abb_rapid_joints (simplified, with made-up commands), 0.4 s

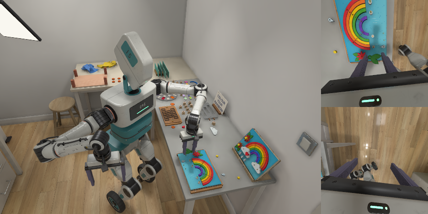R joints 142 83 -113 113 107 -114 72, 330 -420 233, 0 0 -100, -64 -77 0, 128. L joints 96 27 -93 97 -85 88 37, 455 87 87, 0 0 -100, -55 -83 0, 52. Torso joints 301. Base. Camera 859 -707 1064, -51 63 -59, 77 64 2
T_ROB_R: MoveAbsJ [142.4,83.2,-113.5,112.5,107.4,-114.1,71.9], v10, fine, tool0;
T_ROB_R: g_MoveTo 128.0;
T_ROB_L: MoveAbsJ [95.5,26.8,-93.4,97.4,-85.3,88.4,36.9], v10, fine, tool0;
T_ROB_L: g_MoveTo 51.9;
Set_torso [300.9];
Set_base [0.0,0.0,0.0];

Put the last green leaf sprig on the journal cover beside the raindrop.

T_ROB_R: MoveAbsJ [142.4,83.3,-113.5,112.6,107.4,-114.0,71.9], v10, fine, tool0;
T_ROB_L: MoveAbsJ [95.2,26.0,-95.1,102.0,-86.1,85.9,57.4], v80, fine, tool0;
T_ROB_L: g_MoveTo 41.9;
